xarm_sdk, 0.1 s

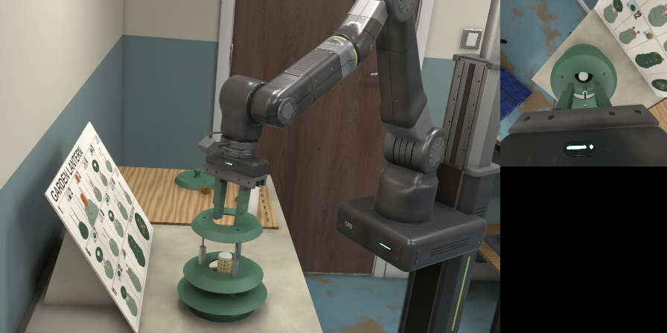R 639 64 1006, 10 3 -99, 38 -93 0, 37. Base. Camera 1223 917 1478, -56 -76 -34, -82 56 9
arm.set_servo_cartesian([638.8, 64.5, 1006.4, 179.7, -5.8, 22.2])
arm.set_gripper_position(285)
base.move(0.0, 0.0, 0.0)

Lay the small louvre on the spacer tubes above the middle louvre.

arm.set_servo_cartesian([639.0, 64.4, 1005.7, 179.7, -5.8, 22.2])
arm.set_gripper_position(350)
base.move(-0.1, 0.1, 0.0)
